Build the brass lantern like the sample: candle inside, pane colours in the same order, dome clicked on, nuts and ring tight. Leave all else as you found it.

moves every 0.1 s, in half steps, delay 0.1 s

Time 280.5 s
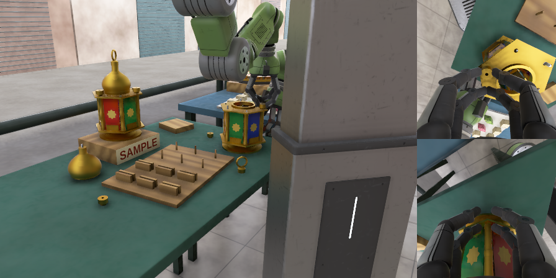C519 R547593540469593480555501416017t519483647i518517647m482517646r482483647e601526485 L543562524501599512401500510014t519515645i518485645m482496640r482505641e509521450

Lt500501500i500499500m500499500r500501500
L500498508t500501500i500499500
L500498506t499501499i500499499m500499499r500501499
L500496504t499501499i500499499m500499499r500501499
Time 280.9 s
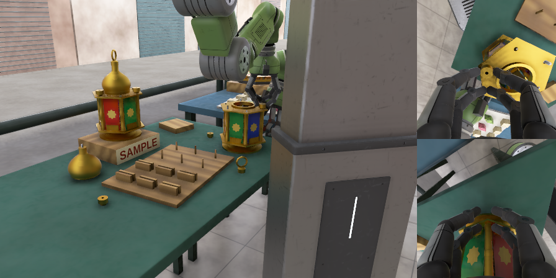C519 R547593540469593480555501416017t519483647i518517647m482517646r482483647e601526485 L543562525501599512401500511021t519518646i518481646m482494641r482508642e509521450

Lt499506500i500495500m500491502r500509502
L500496500t500508500i500494500m500487503r500512503
Lt500506501m500486505r500513504
L500498498t500501501m500489504r500509503
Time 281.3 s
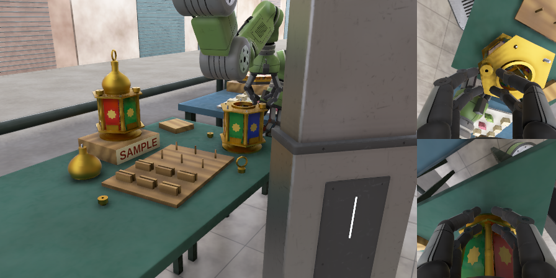C519 R547593541469593480555500417017t519483647i518517647m482517646r482484647e601526485 L543561525501599513401500511032t518525646i518477646m482485643r482516644e510520451

Rm500504503r500500499 L500496500t500499501r500506502
L500494500m500496501
L498490500
L494472504r500502500
